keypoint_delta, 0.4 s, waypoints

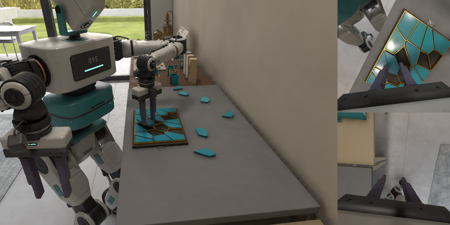R -278 427 429, 0 100 0, -100 0 -4, 55. L -93 514 944, 0 100 0, 70 0 71, 42. Base. Camera 568, 0 45 89, 100 0 0

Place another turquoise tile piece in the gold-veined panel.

R500500500500500500500500500 L499505499494499494507499508 B500500500
